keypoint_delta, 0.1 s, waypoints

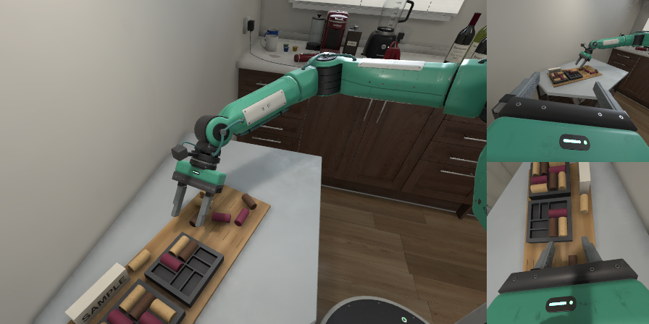R -110 483 386, -26 77 -58, -92 -1 40, 55. L 114 259 -136, -55 13 82, 83 12 54, 110. Base. Camera 554, 3 63 78, 100 -4 0

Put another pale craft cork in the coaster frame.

R513502587514500504517501487 L500500499 B500501500
